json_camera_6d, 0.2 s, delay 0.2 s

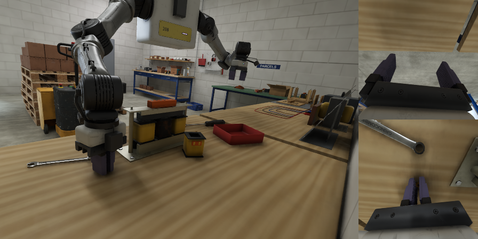R -179 109 422, -10 96 27, 51 -19 84, 9. L 358 -255 1109, -10 96 27, -81 8 -58, 94. Base. Camera 252, 10 -96 -27
{"right": {"position": [-0.179, 0.109, 0.422], "rotation": [-0.854, -0.223, 0.471, 0.511, -0.187, 0.839], "gripper": 0.009}, "left": {"position": [0.358, -0.255, 1.109], "rotation": [0.580, 0.280, -0.765, -0.808, 0.083, -0.583], "gripper": 0.094}, "base": [0.000, 0.000, 0.000]}

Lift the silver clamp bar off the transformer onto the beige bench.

{"right": {"position": [-0.179, 0.109, 0.422], "rotation": [-0.853, -0.224, 0.472, 0.513, -0.187, 0.838], "gripper": 0.026}, "left": {"position": [0.358, -0.255, 1.109], "rotation": [0.580, 0.280, -0.765, -0.808, 0.082, -0.583], "gripper": 0.094}, "base": [0.000, 0.000, 0.000]}
